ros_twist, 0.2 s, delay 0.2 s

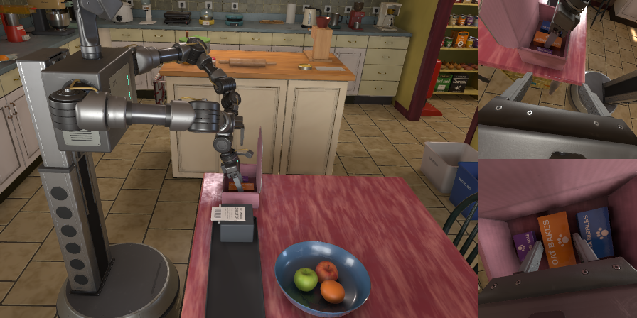R 562 25 31, 34 0 -94, 1 -100 0, 59. L 511 231 121, 2 -75 -67, -100 -2 0, 93. Base. Camera 553 -1214 832, 0 88 -48, 100 2 3

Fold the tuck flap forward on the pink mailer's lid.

right_twist: {linear: {x: -0.002, y: -0.088, z: 0.096}, angular: {x: 0.46, y: 0.19, z: -0.31}}
right_gripper: {position: 0.059}
left_twist: {linear: {x: -0.003, y: -0.022, z: -0.005}, angular: {x: 0.00, y: 0.00, z: 0.00}}
left_gripper: {position: 0.070}
cmd_vel: {linear: {x: 0.000, y: 0.000}, angular: {z: 0.00}}
